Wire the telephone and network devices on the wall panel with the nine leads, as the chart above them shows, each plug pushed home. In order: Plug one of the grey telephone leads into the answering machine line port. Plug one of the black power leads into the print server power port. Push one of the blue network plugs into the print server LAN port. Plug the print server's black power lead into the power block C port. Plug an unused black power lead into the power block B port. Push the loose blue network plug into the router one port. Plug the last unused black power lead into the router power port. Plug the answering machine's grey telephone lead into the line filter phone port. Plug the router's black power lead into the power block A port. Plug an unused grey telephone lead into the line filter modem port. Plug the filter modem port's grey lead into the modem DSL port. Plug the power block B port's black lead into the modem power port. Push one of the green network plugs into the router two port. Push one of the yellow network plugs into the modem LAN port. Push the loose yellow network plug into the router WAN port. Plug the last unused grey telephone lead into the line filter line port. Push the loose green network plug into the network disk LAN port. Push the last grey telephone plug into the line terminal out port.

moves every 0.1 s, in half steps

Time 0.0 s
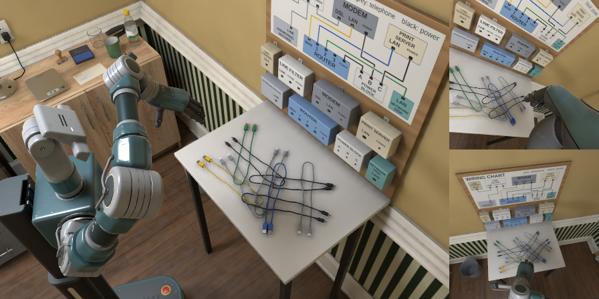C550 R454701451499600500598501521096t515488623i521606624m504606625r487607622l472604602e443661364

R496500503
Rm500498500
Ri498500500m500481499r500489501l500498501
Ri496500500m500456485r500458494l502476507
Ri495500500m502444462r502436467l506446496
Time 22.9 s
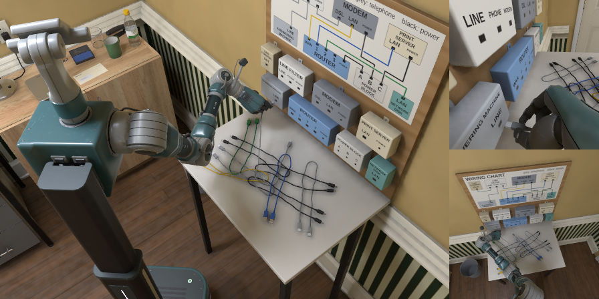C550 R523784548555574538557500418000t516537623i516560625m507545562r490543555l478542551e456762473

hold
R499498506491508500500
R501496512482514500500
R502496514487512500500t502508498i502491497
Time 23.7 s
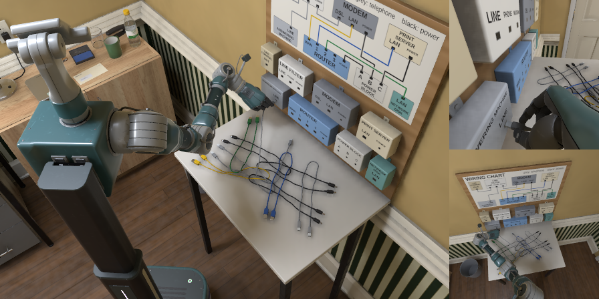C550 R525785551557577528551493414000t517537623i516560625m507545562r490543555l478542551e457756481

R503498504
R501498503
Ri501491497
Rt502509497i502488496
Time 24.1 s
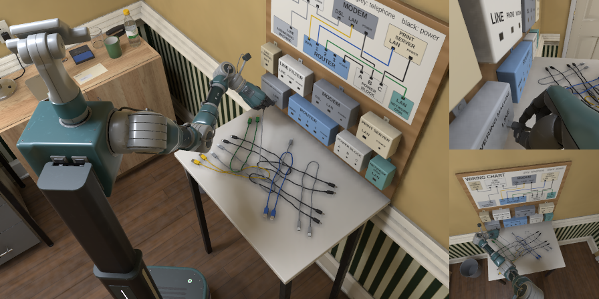C550 R525784551557577528551493414000t517537623i516560625m507545562r490543555l478542551e457755482

Rt502512496i502486495
Rt503514495i503485494
Rt503516494i503483493
R499500497503500495500t503517493i503481492
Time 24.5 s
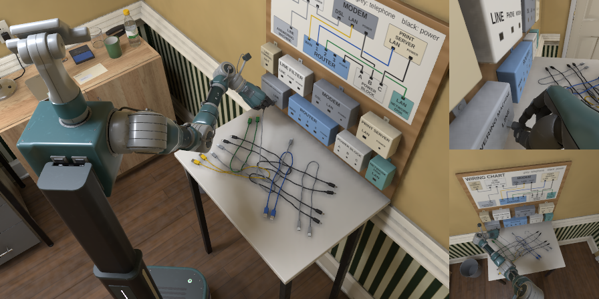C550 R525784551557577528551493414000t517538623i516559625m507545562r490543555l478542551e457755482

R497502496509498486500
R495504496513498477500i503482493
R494502495515498472500
R495502496514498476500t503515494i503483493
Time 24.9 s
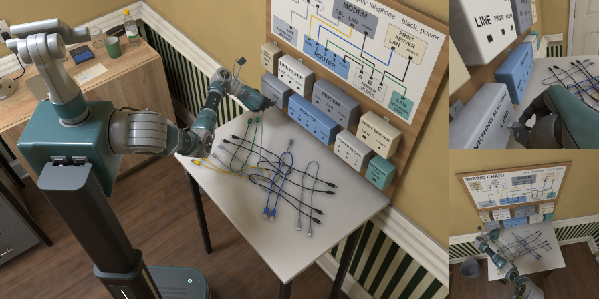C550 R525785551567566534551493414000t517538623i516559625m507545562r490543555l478542551e456759478

R496500498509498486500t503509497i502489496
Rt502505499i501492498
Rt502508498i501491497
Rt502510497i502488496
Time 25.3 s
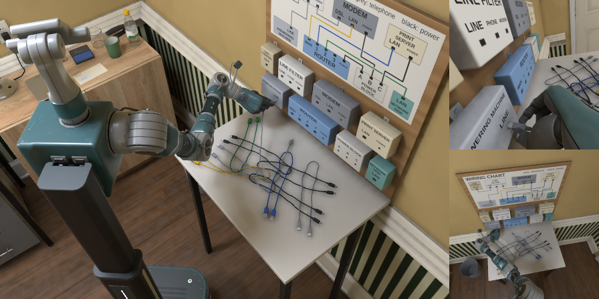C550 R525785551570561537551493414000t517537623i516560625m507545562r490543555l478542551e456760476

Rt503517493i503482493m500500501r500500501
R503498499t504525488i505474488
R504498502t504529486i506470485
R507498503
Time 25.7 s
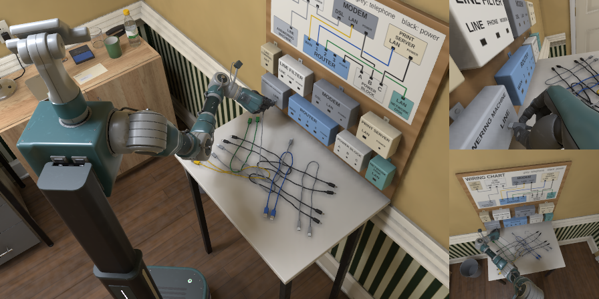C550 R525785551570561537551493414000t517539623i516559625m507545563r490543556l478542551e456760476

R506498505t504527487r500500499
hold
hold
hold
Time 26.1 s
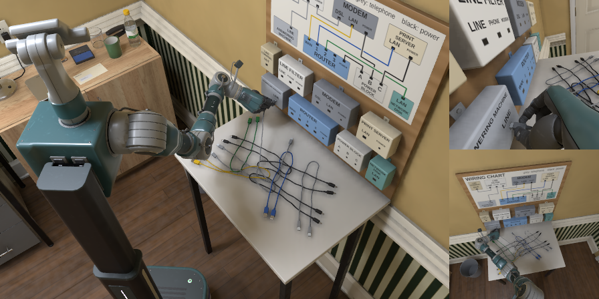C550 R526785552570561537551493414000t516539623i516559625m507545563r490543556l478542551e456759477

R506498507
R508498511
R508498511
hold
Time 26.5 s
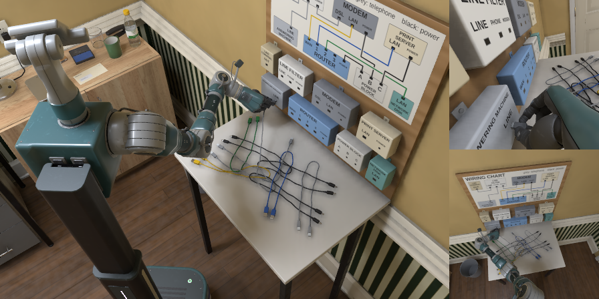C550 R526785552570561536551493414000t516540623i516560625m507545563r490543556l478542551e456758479

hold
hold
R510498507
R512500508
R512500508
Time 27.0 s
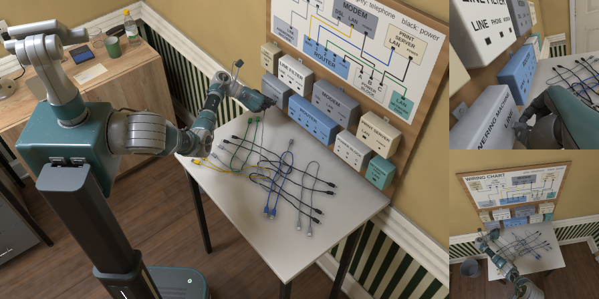C550 R527785553570561536551493414000t516540623i516560625m507545563r490543556l478542551e457758479

hold
hold
hold
R498500499t506526488
